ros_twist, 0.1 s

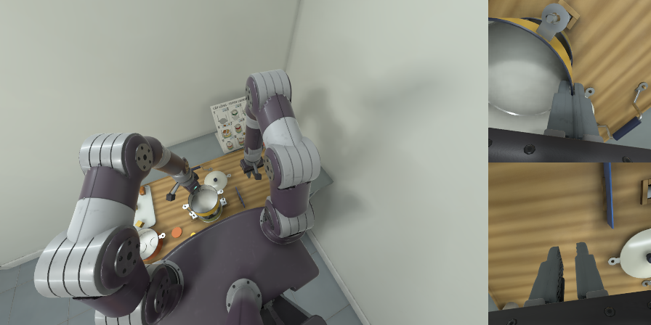R 337 -238 161, 0 0 -100, 4 100 0, 18. L 374 41 163, 0 -1 -100, 90 43 -1, 4. Base. Camera 4 -32 887, 47 -24 -85, -45 -89 0

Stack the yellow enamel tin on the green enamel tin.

right_twist: {linear: {x: 0.000, y: 0.000, z: 0.000}, angular: {x: 0.00, y: 0.00, z: 0.00}}
right_gripper: {position: 0.018}
left_twist: {linear: {x: -0.003, y: 0.002, z: -0.080}, angular: {x: 0.00, y: 0.00, z: 0.00}}
left_gripper: {position: 0.000}
cmd_vel: {linear: {x: 0.000, y: 0.000}, angular: {z: 0.00}}
